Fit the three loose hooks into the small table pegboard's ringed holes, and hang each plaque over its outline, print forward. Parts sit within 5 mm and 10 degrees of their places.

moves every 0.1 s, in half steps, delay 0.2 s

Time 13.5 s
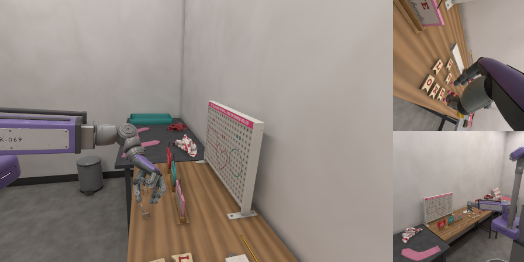C517 R464598383497570429599510506031t521530622i521569623m504583623r492525575l483529566e416555402

B513462579
B513462577
B512464571
B510468564
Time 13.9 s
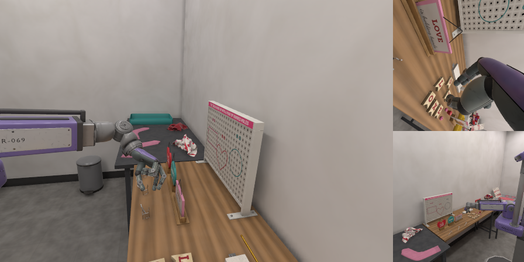C517 R462598398511570430596510525031t521530622i521569623m504583623r492525575l483529566e412555407

B508473555
B507479544
B505485531
B502492517
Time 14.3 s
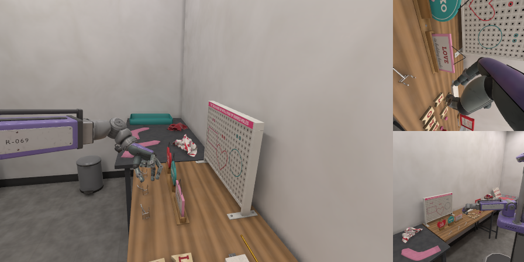C517 R457598413525570433589510544031t521530622i521569623m504583623r492525575l483529566e406555412

hold
hold
hold
hold
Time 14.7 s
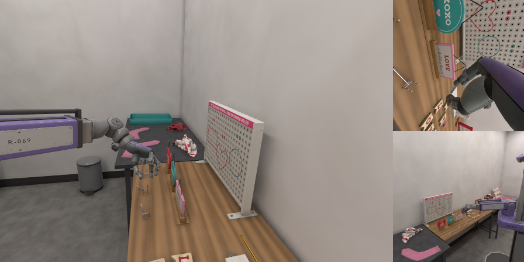C517 R455598416528570434587510548031t521530622i521569623m504583623r492525575l483529566e405555412

hold
R499512493
R496530490500502500500
R496550487
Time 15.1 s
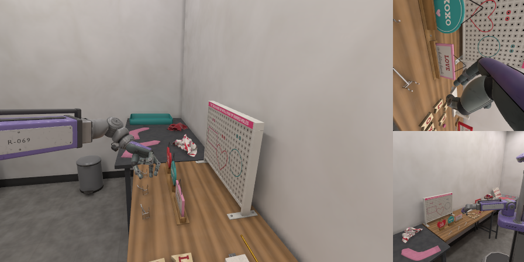C517 R455599416528570434587510548031t521530622i521569623m504583623r492525575l483529566e404555412

R496564487
R496572487501502501500
R497572489
R497574492501502499500
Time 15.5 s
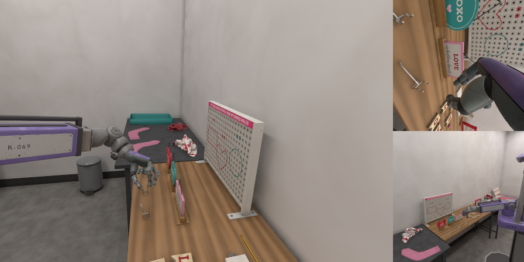C517 R454612414527570434588511547031t521530622i521569623m504583623r492525575l483529566e404565411

R499574493
R497574494
R499570496
R499558499501500501500
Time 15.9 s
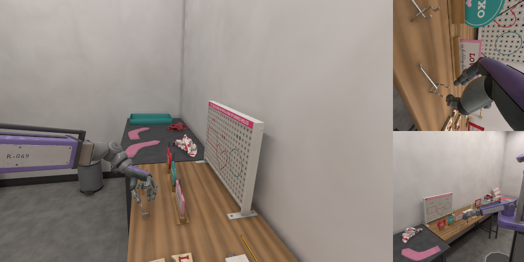C517 R454627412527570434588510546031t521530622i521569623m504583623r492525575l483529566e404578411

R500542500
R500526497
R500514497
R500506497
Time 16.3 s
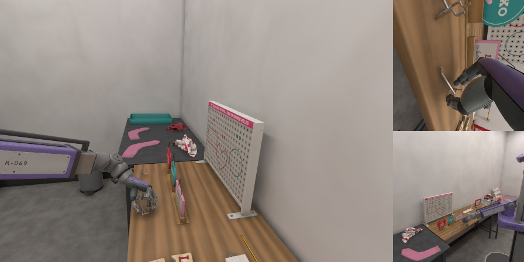C517 R453636412527570434588510546031t521530622i521569623m504583623r492525575l483529566e404585411

hold
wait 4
R499500499
hold
hold
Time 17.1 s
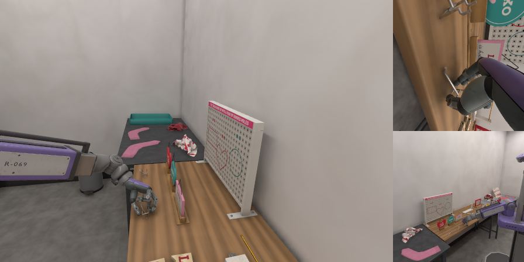C517 R453638412527570434588510546031t521530622i521569623m504583623r492525575l483529566e404587411

hold
Rt500508499i501498500
Ri501497500
Rt500508499i501497500
Rt501508498i500495499
Rt501508498i500495499
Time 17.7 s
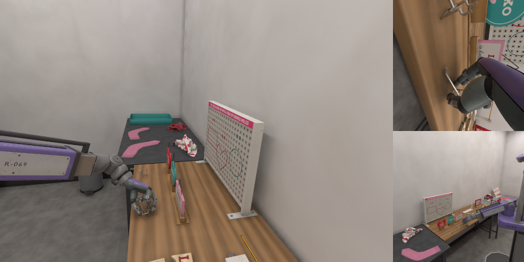C517 R453638412527570434588510546023t521537622i522567623m504583623r492525575l483529566e404587411

Ri500495499
Ri500497499
Ri500497499
Rt500503499
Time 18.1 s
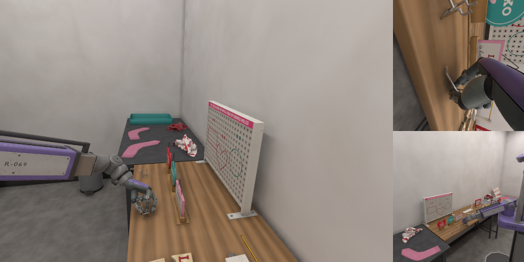C517 R453638412527570434588510546013t522544620i522562622m504583623r492525575l483529566e404587411

Rt501504498
hold
Rt501504498
Rt501504498
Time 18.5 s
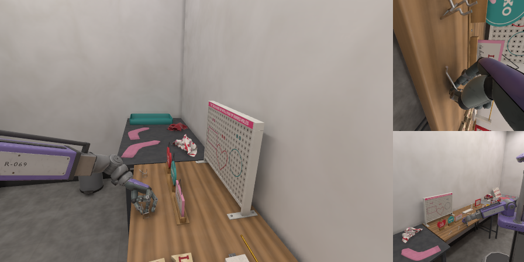C517 R453638412527570434588510546012t522545620i522561622m504583623r492525575l483529566e404587411

R504494501506500503500t501504498
R508490506513498507500
R514486508521496513500
R516486510528496517500
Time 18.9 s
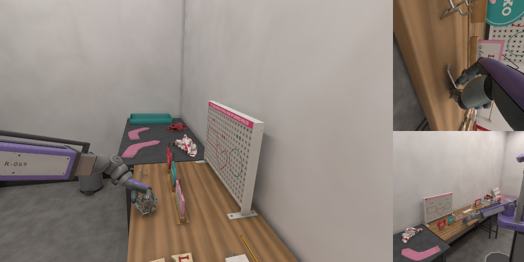C517 R454637413526572436588510546011t523546619i522561622m504583623r492525575l483529566e405585410

R517484508531496520500
R517486506533496518500
R516486504533496518500
R514488503533496518500
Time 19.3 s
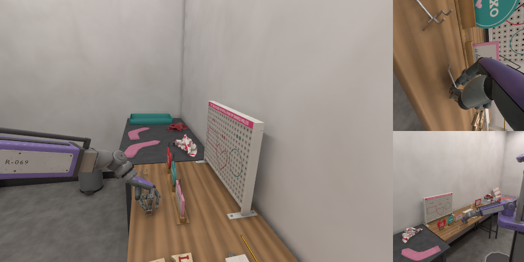C517 R456635416518586451585511551011t523546619i522562622m504583623r492525575l483529566e411578404

R514490503533496518500
R514492500533496518500
R514494497534496520500
R511494497533496518500
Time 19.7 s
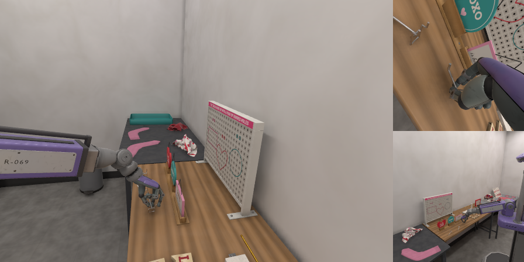C517 R459634417507596473582510556011t523546619i522562622m504583623r492525575l483529566e418574395

R511496497533496518500
R508496497533496518500
R507498496534496520500
R506500494533496521500
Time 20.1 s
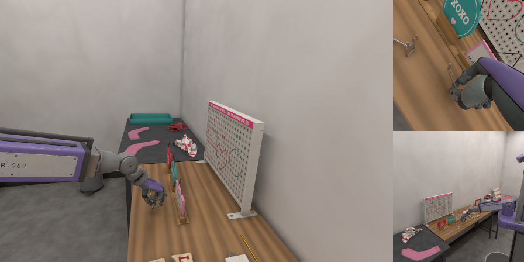C517 R461633418495600495580507560011t523546619i522562622m504583623r492525575l483529566e425574385

R504504493531496520500
R503506494533496518500
R500504494531496517500
R499504496527496516500
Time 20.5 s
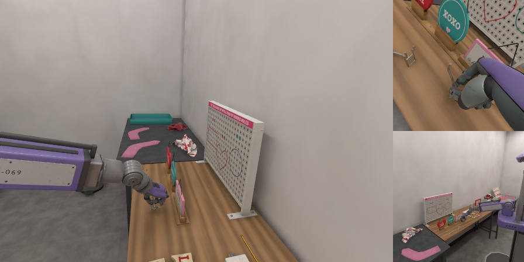C517 R461634418481597517577504564011t523546619i522562622m504583623r492525575l483529566e432578376

R496504496521498513500
R497504497516498510500
R497502497510500507500
hold
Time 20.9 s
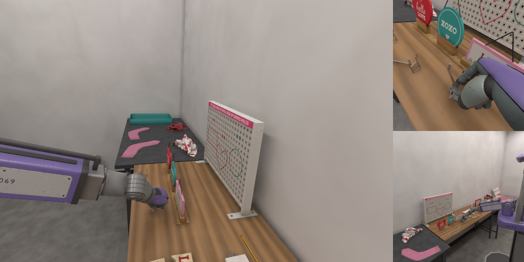C517 R461635418472590533575500566011t523546619i522562622m504583623r492525575l483529566e435582370

hold
hold
Rt503492502i500502500
Rt504491502i499502500
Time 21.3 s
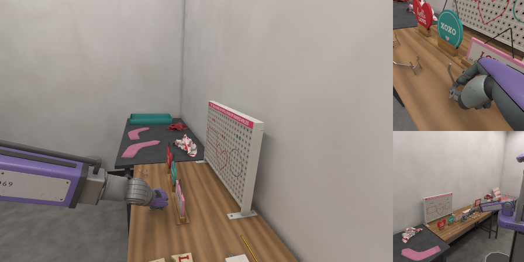C517 R460635418470588536575499566011t523546619i522562622m504583623r492525575l483529566e436583370

Rt505490502i499502500
Rt500492502i499502500
Rt496492501i500503500
Rt495494501i500505501
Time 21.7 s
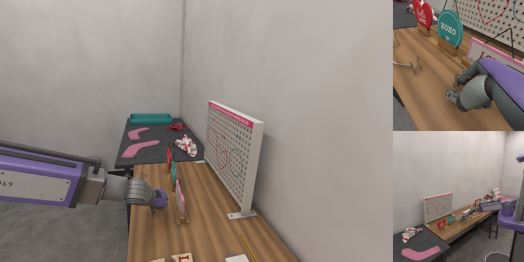C517 R460635418470588535575499566022t527536621i521564622m504583623r492525575l483529566e436583370

Rt496496501i500503501
hold
Ri500501500
hold
hold
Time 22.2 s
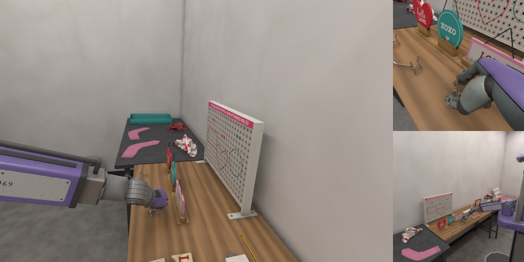C517 R460635418470588535575499566031t522530623i521568623m504583623r492525575l483529566e436583370

R499498499492504497500
R497498500483510494500
R496494501475514492500
R496494501470516490500
R497492503469518489500
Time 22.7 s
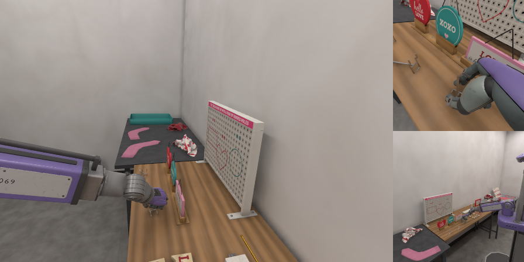C517 R460635418474593528579504561031t522530623i521569623m504583623r492525575l483529566e432580373

R497494503467518487500
R497494503469518486500
R497494503469518486500
R497494503469518486500
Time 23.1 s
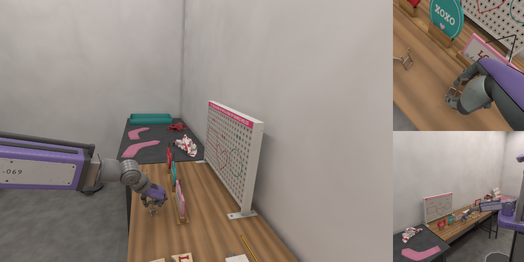C517 R460634418484598509586509549031t522530623i521569623m504583623r492525575l483529566e426575383

R499494501469518483500
R499496501470516482500
R497496503470516482500
R497496503473518482500
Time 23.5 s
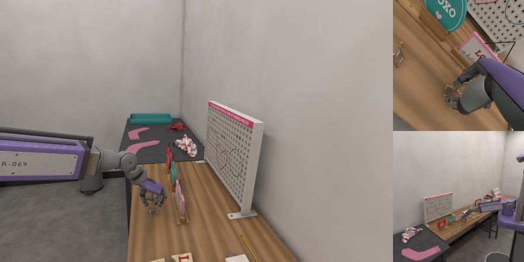C517 R460633418495599489593509536031t522530623i521569623m504583623r492525575l483529566e420573394

R497496503472518480500
R496498501473518479500
R497498503475518480500
R499498501480516483500
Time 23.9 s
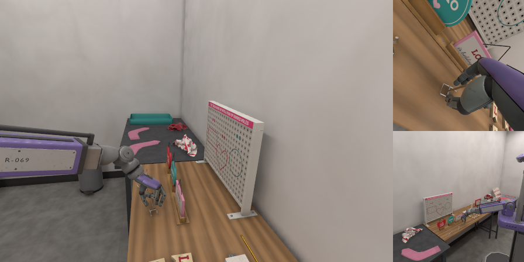C517 R460632418506595470597501523031t522530623i521569623m504583623r492525575l483529566e415575405

R500498500484512487500
hold
R499500499
hold
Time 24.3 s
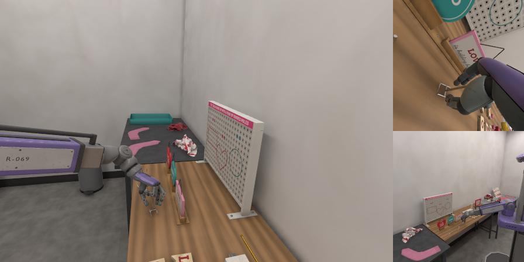C517 R460632418511591459599494515031t522530623i521569623m504583623r492525575l483529566e412578412

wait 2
Rt499508499i501498500
hold
Rt499508499i501498500
Rt501508498i500498500
Rt501507498i500498500
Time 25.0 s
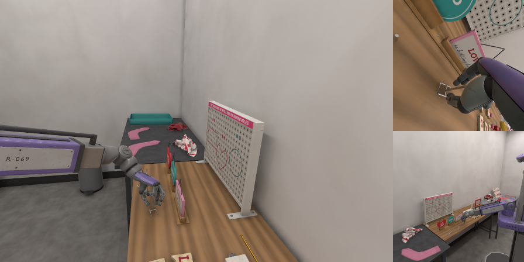C517 R460632418511590459599495515024t521536622i522567623m504583623r492525575l483529566e412579412

Rt501505499i500498500
Ri500498500
Ri500498500
Ri500497499
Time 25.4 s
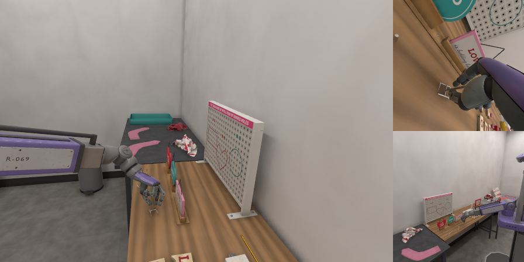C517 R460632418511590459599495515015t522543620i522565623m504583623r492525575l483529566e412579412

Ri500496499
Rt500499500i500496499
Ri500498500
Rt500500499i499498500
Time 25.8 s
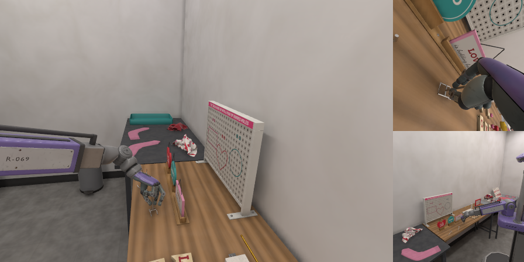C517 R460632418511590459599495515014t522543621i522561622m504583623r492525575l483529566e412579412

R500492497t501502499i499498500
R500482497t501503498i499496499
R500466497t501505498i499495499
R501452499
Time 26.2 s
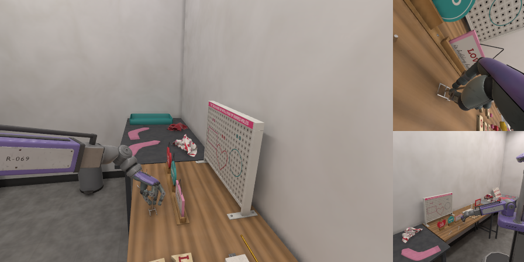C517 R460631418511590459599495515013t522544620i521559622m504583623r492525575l483529566e412577412

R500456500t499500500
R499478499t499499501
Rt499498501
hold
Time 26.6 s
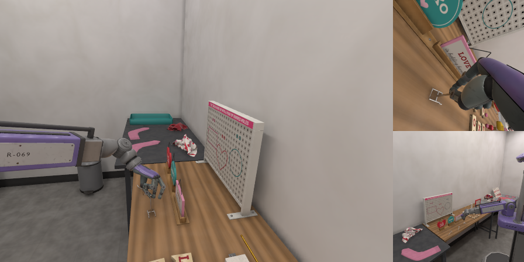C517 R459623418511591459599495515011t522544620i521557622m504583623r492525575l483529566e412571412

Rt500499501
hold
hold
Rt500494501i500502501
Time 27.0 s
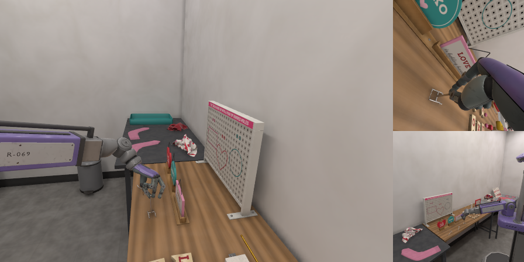C517 R459623418511590459599495515012t522542621i520556621m504583623r492525575l483529566e412571412

Rt500495500
Rt500495500
Rt500494501i500502501
Rt499493501
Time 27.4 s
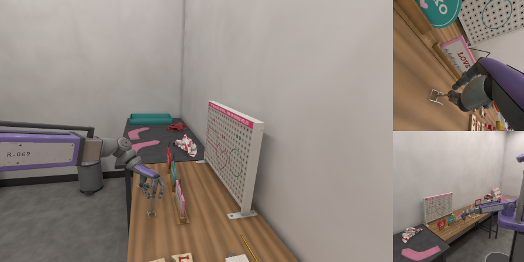C517 R459623418511590459599495515018t522538621i521558622m504583623r492525575l483529566e412571412

Ri500502500
Ri500502500
Ri500502500
Rt500499500i500502500
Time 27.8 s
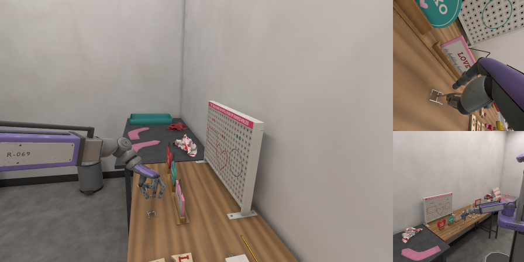C517 R459624418511590459599495515025t521531622i521560622m504583623r492525575l483529566e412571412

Ri500502500
Ri500502500
Ri500502500
Ri500502500
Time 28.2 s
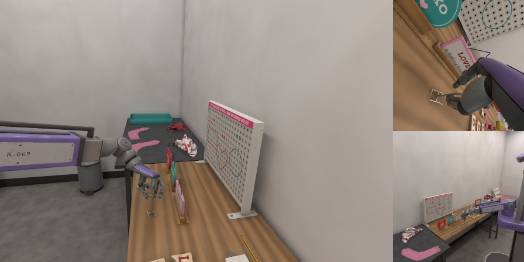C517 R459624418511590459599495515027t521531622i521562622m504583623r492525575l483529566e412571412

R501498493i500503500
R500496483499496499500i500504501
R499508479499494499500i500505501
R497528480499494501500
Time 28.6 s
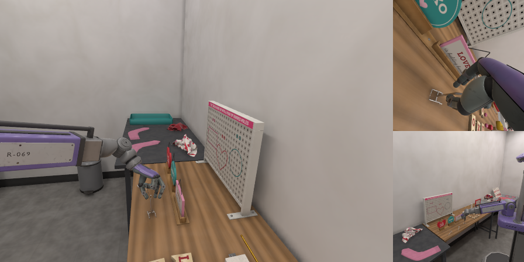C517 R460623417512590459599494516029t521530622i521566623m504583623r492525575l483529566e412571410

R499538487
R500534492500498500500
R500524497
R501516499
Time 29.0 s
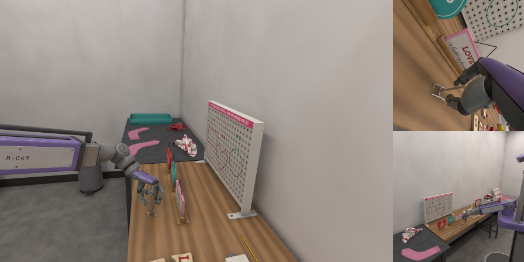C517 R459630414513590458598495519031t521530622i521569623m504583623r492525575l483529566e411576408

R501508499
hold
hold
hold
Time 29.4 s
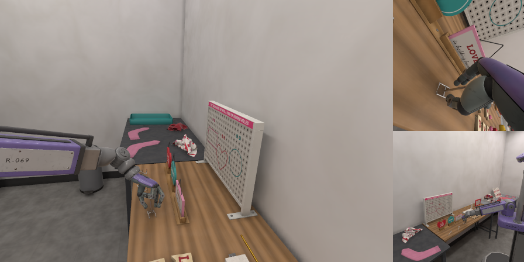C517 R459632414513590458598495519031t521530622i521569623m504583623r492525575l483529566e411578408

hold
R501498496
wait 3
Rt500507499i501498500
Ri501496500
Rt500507499
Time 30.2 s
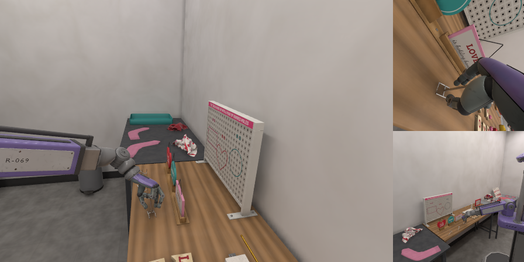C517 R460632414513590458598495519031t521530622i521569623m504583623r492525575l483529566e411578407

Rt500507499i500495499
Rt501507499i500495499
Rt501506499i500495499
Ri500496499
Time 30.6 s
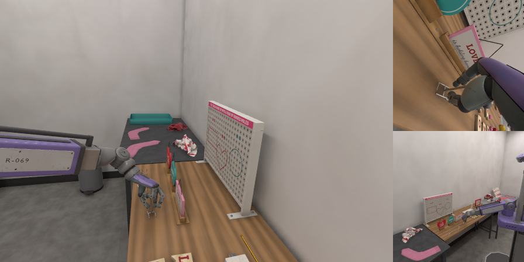C517 R460632414513590458598495519019t521539621i521564623m504583623r492525575l483529566e411578407

Rt500501500i500496499
Rt500501500i500495499
Rt500503499i500497499
Rt501504498
